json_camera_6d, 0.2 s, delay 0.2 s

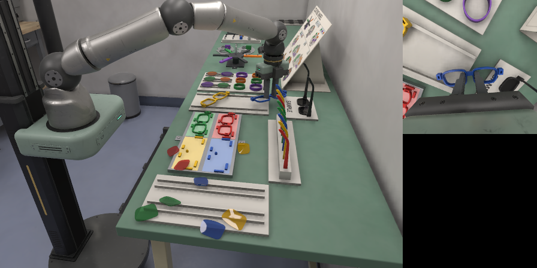R 255 -148 1163, 3 86 51, 92 -23 32, 22. Camera 522, -3 -86 -51
{"arm": {"position": [0.255, -0.148, 1.163], "rotation": [-0.388, -0.462, 0.797, 0.921, -0.227, 0.317], "gripper": 0.022}}

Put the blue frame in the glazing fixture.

{"arm": {"position": [0.196, -0.129, 1.098], "rotation": [0.026, -0.515, 0.857, 0.999, -0.014, -0.039], "gripper": 0.019}}
